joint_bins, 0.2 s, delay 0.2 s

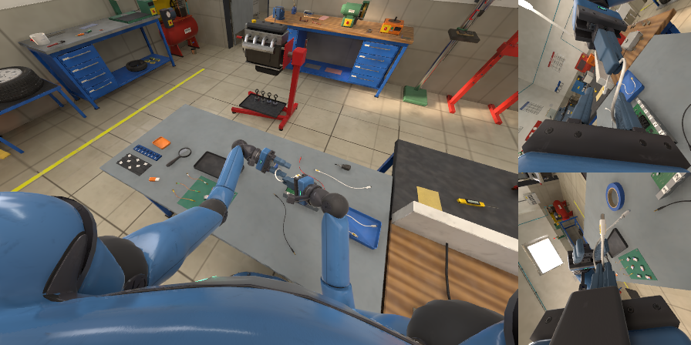R joints -10 -7 132 31 -72 71, 492 -35 296, 63 60 -50, -47 -22 -86, 3. L joints -3 31 63 83 -104 24, 552 -27 283, -30 -94 -14, -32 24 -92, 40. Torso joints 817. Base. Camera 103 12 873, 58 10 -81, 16 -99 0

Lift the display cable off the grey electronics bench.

128 128 128 128 128 128 1 128 128 128 128 128 128 109 128 128 128 128
